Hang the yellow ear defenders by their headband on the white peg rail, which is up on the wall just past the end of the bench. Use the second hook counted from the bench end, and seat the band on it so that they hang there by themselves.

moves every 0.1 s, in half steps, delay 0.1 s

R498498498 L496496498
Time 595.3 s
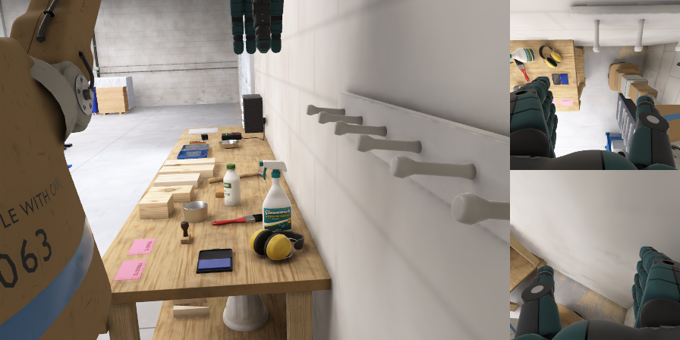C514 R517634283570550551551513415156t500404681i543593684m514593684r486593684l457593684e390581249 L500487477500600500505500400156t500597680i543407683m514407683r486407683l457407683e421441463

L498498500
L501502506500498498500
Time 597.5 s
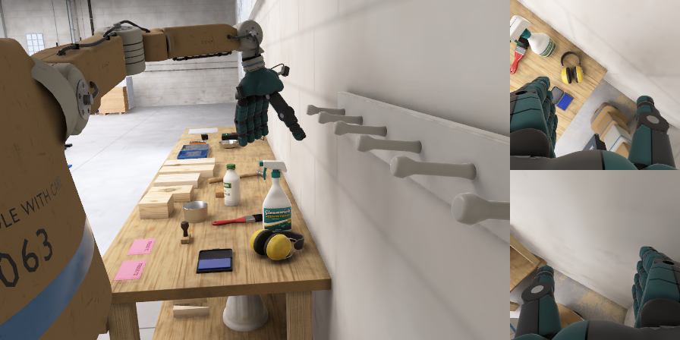C514 R517634283570550550551513415156t500404681i543593684m514593684r486593684l457593684e391581248 L508548542525597506564488424156t500597680i543407683m514407683r486407683l457407683e423488490

L478582534506484501500
L476582532508484501500
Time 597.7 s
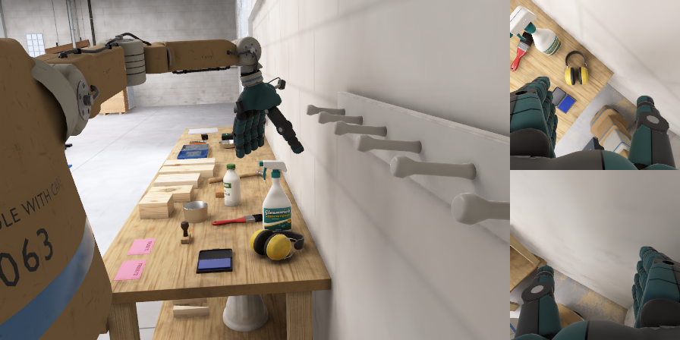C514 R517634283570550550551513415156t500404681i543593684m514593684r486593684l457593684e391581248 L506557546524597509569489428156t500597680i543407683m514407683r486407683l457407683e422494492

L477582530510486501500
L475584525510488501500
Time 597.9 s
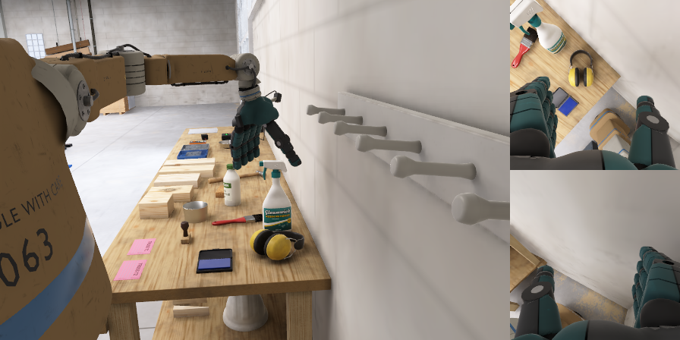C514 R517634283570550550551513415156t500404681i543593684m514593684r486593684l457593684e391581248 L503567550523596513573491432156t500597680i543407683m514407683r486407683l457407683e421500492

L475586523510488501500
L473588521512490501500
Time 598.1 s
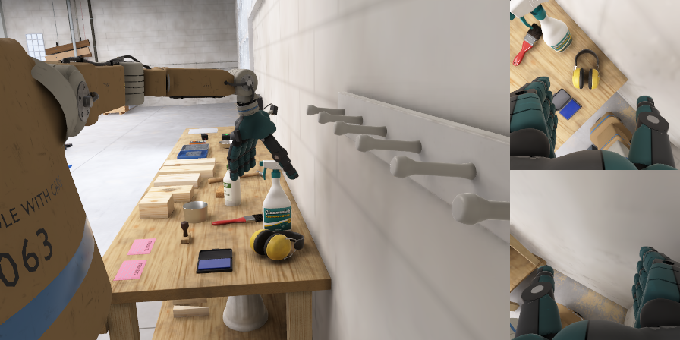C514 R517634283570550550551513415156t500404681i543593684m514593684r486593684l457593684e391581248 L501577554522596517576494435156t500597680i543407683m514407683r486407683l457407683e420505493

L474586515516492502500
L477588509518494500500
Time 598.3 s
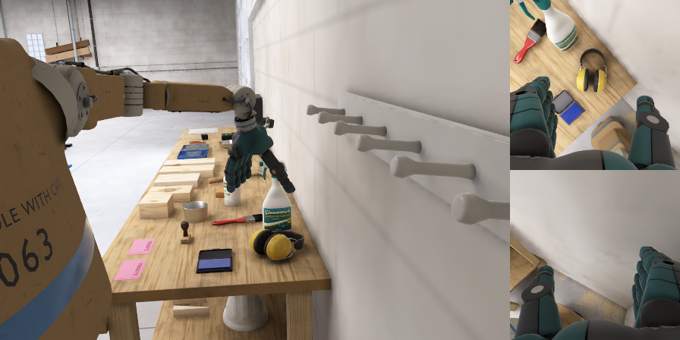C514 R517634283570550550551513415156t500404681i543593684m514593684r486593684l457593684e391581248 L498587556520596522578497438156t500597680i543407683m514407683r486407683l457407683e419512492

L483586504520498498500
L490584497523504496500
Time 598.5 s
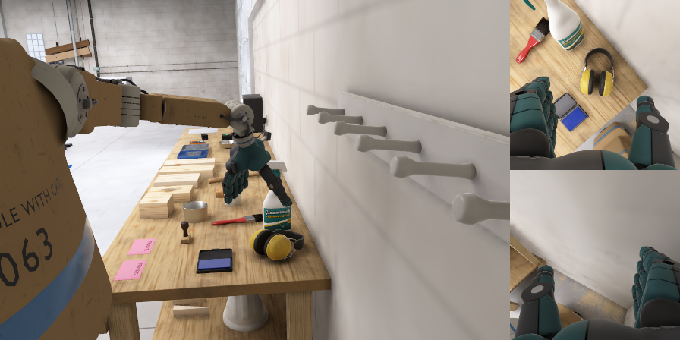C514 R517634283570550550551513415156t500404681i543593684m514593684r486593684l457593684e391581248 L496598558520594528579502439156t500597680i543407683m514407683r486407683l457407683e417517492

L499564490523508495500
L508540485519510494500
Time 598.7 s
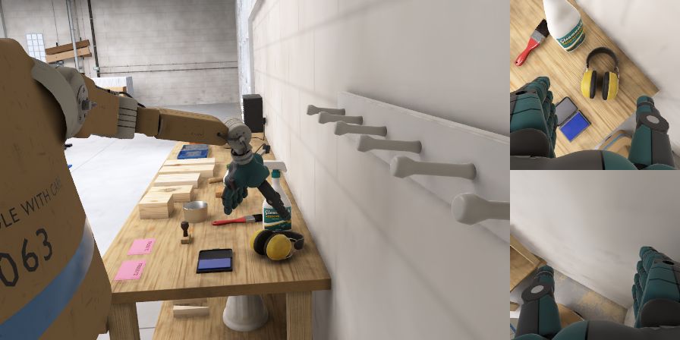C514 R517634283570550550551513415156t500404681i543593684m514593684r486593684l457593684e391581248 L495607558521591535578506438156t500597680i543407683m514407683r486407683l457407683e414524491

L510520483513508495500
L506508487508506497500
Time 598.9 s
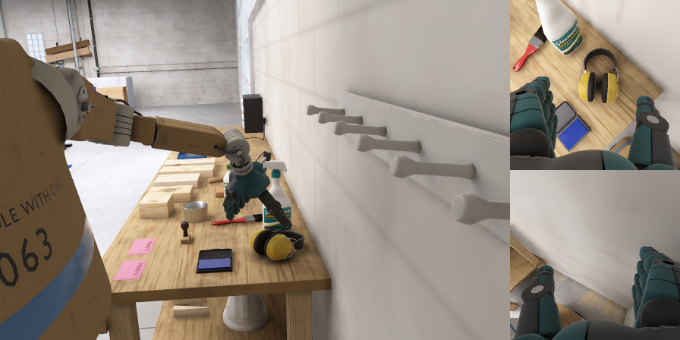C514 R517634283570550550551513415156t500404681i543593684m514593684r486593684l457593684e391581248 L497611556524588540576509435156t500597680i543407683m514407683r486407683l457407683e412528490

L503500490504504496500
hold
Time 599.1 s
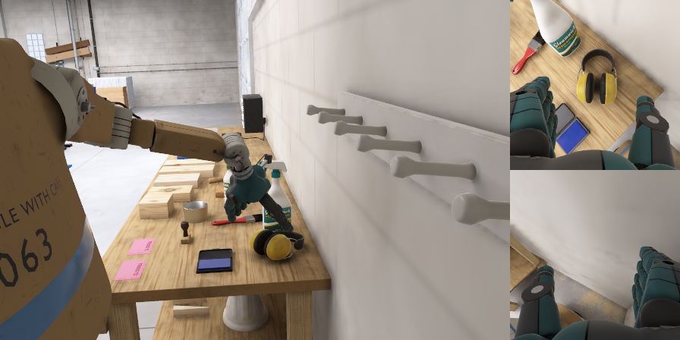C514 R517634283570550550551513415156t500404681i543593684m514593684r486593684l457593684e391581248 L498612555526587542574510434156t500597680i543407683m514407683r486407683l457407683e411529489

hold
hold
hold
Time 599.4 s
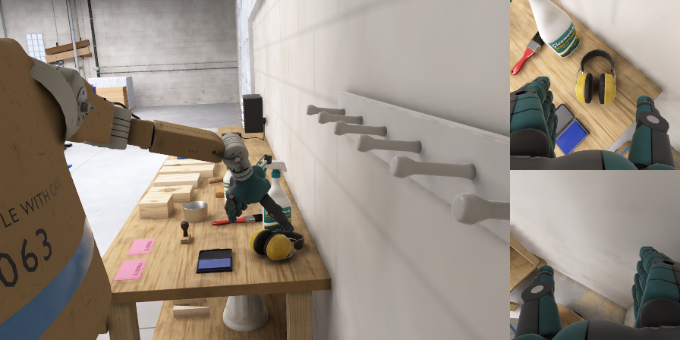C514 R517634283570550550551513415156t500404681i543593684m514593684r486593684l457593684e391581248 L498612555527587542574509434156t500597680i543407683m514407683r486407683l457407683e410529489

hold
L496492496
L494492495
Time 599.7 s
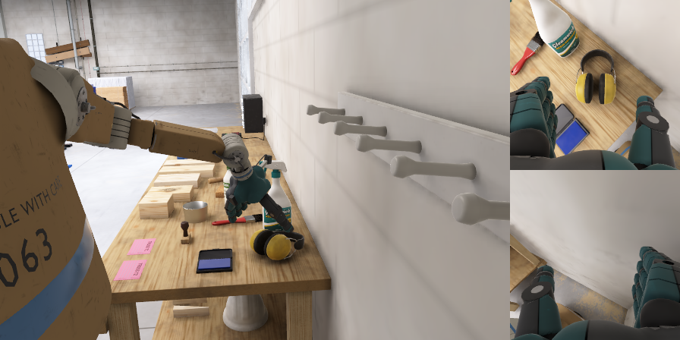C514 R517634283570550550551513415156t500404681i543593684m514593684r486593684l457593684e391581248 L498612555527587542574509434156t500597680i543407683m514407683r486407683l457407683e410529489

hold
L496494498
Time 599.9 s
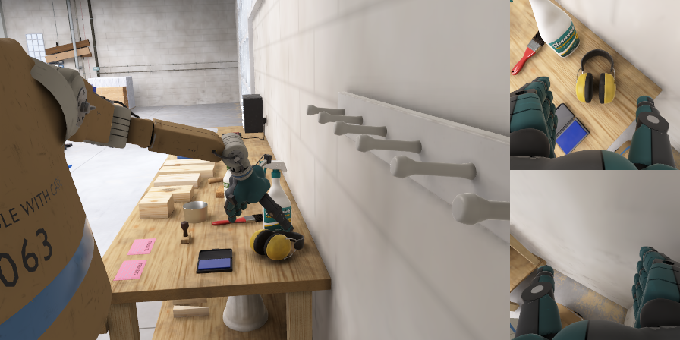C514 R517634283570550550551513415156t500404681i543593684m514593684r486593684l457593684e391581248 L497611555527587542574509434156t500597680i543407683m514407683r486407683l457407683e410528489

hold
Lt500499500i500501500m500501500r500501500l500501500
L500502500t500495500i500505500m500505500r500505500l500505500
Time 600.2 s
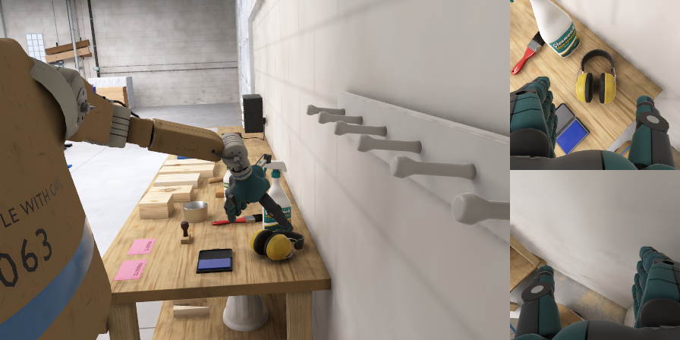C514 R517634283570550550551513415156t500404681i543593684m514593684r486593684l457593684e391581248 L497611555527587542574509434156t500597680i543407683m514407683r486407683l457407683e410528489

L502512504
L505530511t500495500i500505500m500505500r500505500l500505500
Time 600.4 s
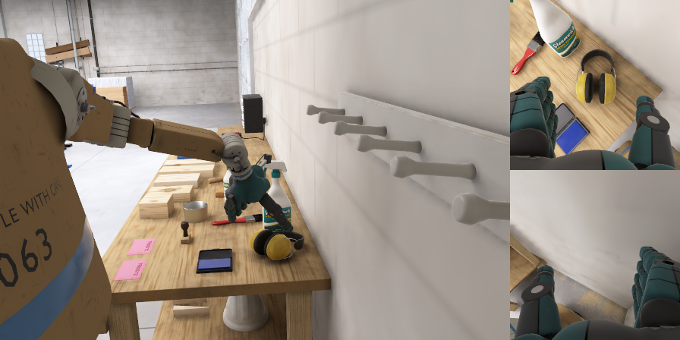C514 R517634283570550550551513415156t500404681i543593684m514593684r486593684l457593684e391581248 L498612555527587542574509434156t500595681i543408684m514408684r486408684l457408684e410529489

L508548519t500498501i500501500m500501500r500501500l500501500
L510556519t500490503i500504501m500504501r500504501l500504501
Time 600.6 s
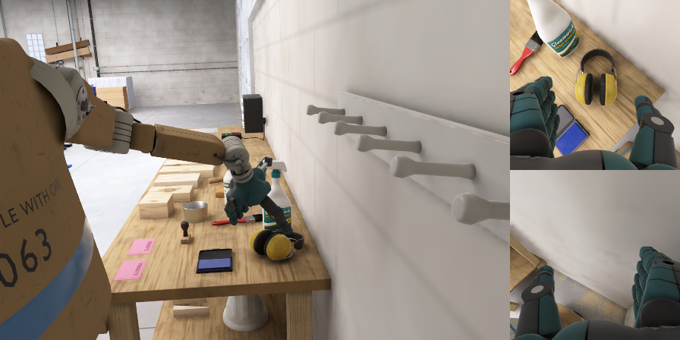C514 R517634283570550550551513415156t500404681i543593684m514593684r486593684l457593684e391581248 L498615557527587542574509434154t500592681i543412684m514412684r486412684l457412684e412533488

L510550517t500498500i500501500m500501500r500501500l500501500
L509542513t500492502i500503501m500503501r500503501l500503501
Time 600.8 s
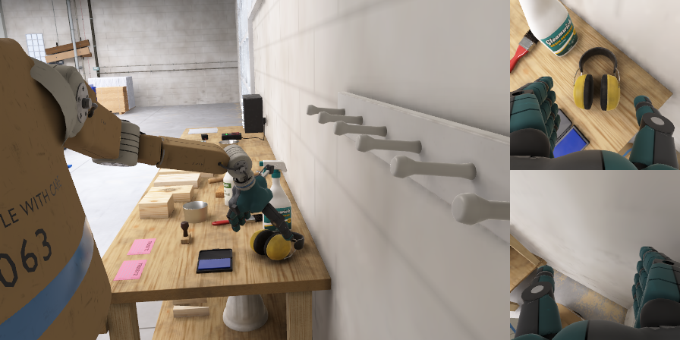C514 R517634283570550550551513415156t500404681i543593684m514593684r486593684l457593684e391581248 L500622559527587541574509434152t500590681i543413684m514413684r486413684l457413684e417541486

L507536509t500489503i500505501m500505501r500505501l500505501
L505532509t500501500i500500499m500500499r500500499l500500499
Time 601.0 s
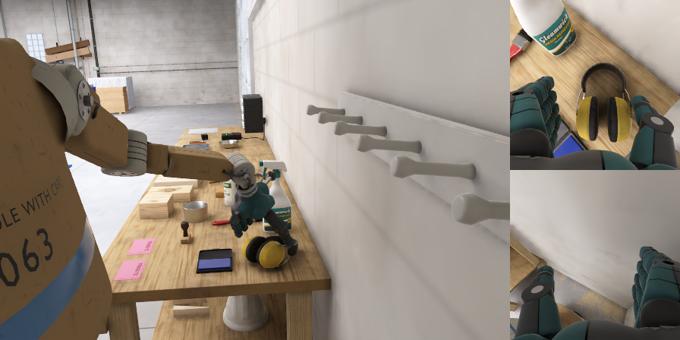C514 R517634283570550550551513415156t500404681i543593684m514593684r486593684l457593684e391581248 L501627561527587541574509433147t500587682i543414684m514414684r486414684l457414684e421545484

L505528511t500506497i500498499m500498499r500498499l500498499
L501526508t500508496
